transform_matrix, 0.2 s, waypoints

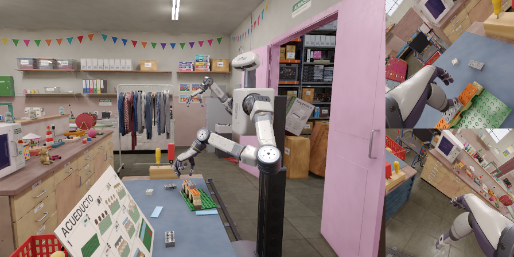R 339 -477 452, 0 0 -100, 100 0 0, 96, tips 15 -12 123, 21 106 124, 4 106 125, -13 107 122, -28 104 102. L 450 251 137, 0 1 -100, -99 12 0, 41, tips 15 -19 125, 24 -75 125, 7 -76 126, -10 -40 66, -22 -40 58. Base. Camera 491 1399 522, -7 -99 -13, -100 7 0
right matrix: 0.000 1.000 0.001 0.339 1.000 0.000 0.000 -0.477 0.000 0.001 -1.000 0.452; gripper: 0.096; thumb: 0.015 -0.012 0.123; index: 0.021 0.106 0.124; middle: 0.004 0.106 0.125; ring: -0.013 0.107 0.122; little: -0.028 0.104 0.102
left matrix: -0.124 -0.992 0.005 0.450 -0.992 0.124 0.010 0.251 -0.010 -0.003 -1.000 0.137; gripper: 0.041; thumb: 0.015 -0.019 0.125; index: 0.024 -0.075 0.125; middle: 0.007 -0.076 0.126; ring: -0.010 -0.040 0.066; little: -0.022 -0.040 0.058
base: 0.000 0.000 0.000

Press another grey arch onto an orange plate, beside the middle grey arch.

right matrix: 0.000 1.000 0.001 0.339 1.000 0.000 0.000 -0.477 0.000 0.001 -1.000 0.451
left matrix: -0.286 -0.958 0.006 0.465 -0.958 0.286 0.009 0.230 -0.010 -0.003 -1.000 0.135; gripper: 0.042; thumb: 0.015 -0.018 0.125; index: 0.024 -0.074 0.125; ring: -0.010 -0.040 0.065; little: -0.021 -0.040 0.058
